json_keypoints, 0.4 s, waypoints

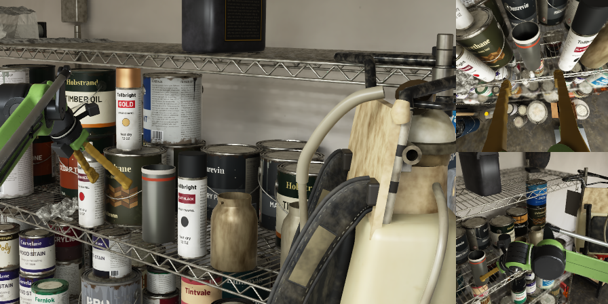R 670 408 1642, 69 5 -72, 7 -100 1, 96. Camera -363 -938 1990, 72 68 -17, 69 -72 1
{"arm": {"points": [586.8, 401.9, 1728.2, 665.3, 465.4, 1641.2, 674.0, 349.7, 1642.0]}}

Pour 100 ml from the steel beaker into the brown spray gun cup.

{"arm": {"points": [613.5, 401.4, 1713.0, 691.3, 464.9, 1625.4, 700.0, 349.2, 1626.2]}}
